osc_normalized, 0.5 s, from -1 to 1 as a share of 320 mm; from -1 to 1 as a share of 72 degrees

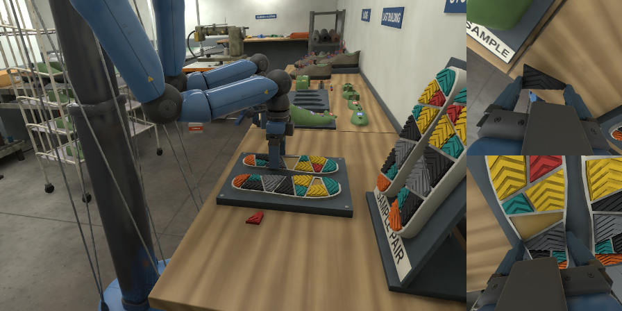R 419 66 35, 0 0 -100, -7 -100 0, 87. L 308 372 44, 0 0 -100, 54 -84 0, 85. Base. Camera 525 -781 432, -25 88 -41, 97 26 -5

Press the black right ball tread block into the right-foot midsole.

[-0.002, -0.007, 0.019, 0.000, 0.000, 0.003, -0.84, 0.015, -0.026, 0.017, 0.000, 0.000, -0.011, -0.64, 0.000, 0.000, 0.000]
